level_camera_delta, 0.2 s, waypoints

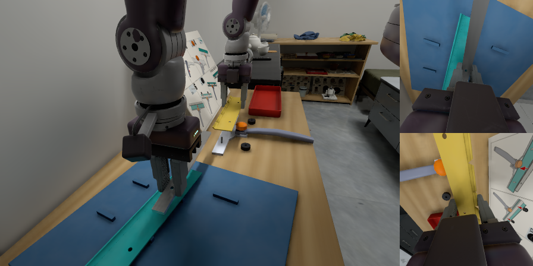R 99 247 636, 0 100 0, -95 0 31, 50. L -57 247 271, 0 100 1, 94 1 -33, 21. Base. Camera 314, -2 48 87, 100 4 0

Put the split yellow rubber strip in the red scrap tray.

R540501549500500500492 L450501481499507500490 B500500500
